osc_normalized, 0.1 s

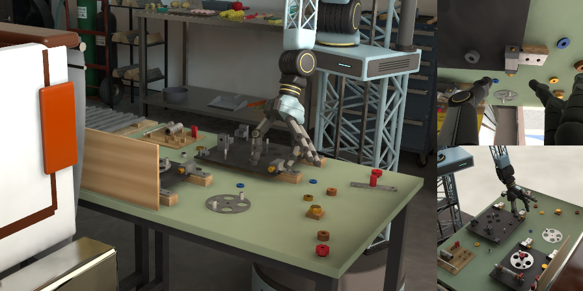R 625 298 78, 43 15 -89, -34 94 -1, 79, tips 0 -51 183, 30 124 157, 0 52 184, -30 124 157. Base. Camera 1804 1549 674, -59 -75 -32, -79 61 2

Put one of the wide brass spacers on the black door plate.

[0.000, 0.002, 0.001, 0.000, 0.000, 0.000, -1.00, 0.000, -0.014, -0.005, 0.000, 0.000, 0.000, 0.000, 0.017, -0.005, 0.000, 0.000, 0.000, 0.000, 0.000, 0.000]
